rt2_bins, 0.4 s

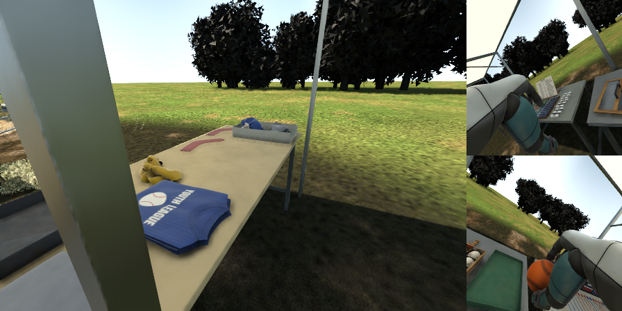R 635 -440 413, 46 -21 -86, 78 -37 51, 45, tips 21 13 153, 21 101 155, 9 56 79. L 636 444 410, 45 22 -87, -79 -37 -50, 50, tips 21 -10 153, 21 -106 154, 9 -54 93. Base. Camera 2317 1947 437, -23 90 -36, 97 24 -1

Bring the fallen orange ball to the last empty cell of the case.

0 128 128 128 128 128 128 191 128 128 128 128 128 128 128 128 128 128 128 128 128 128 128 148 128 128 128 128 128 128 128 128 128 210 114 133
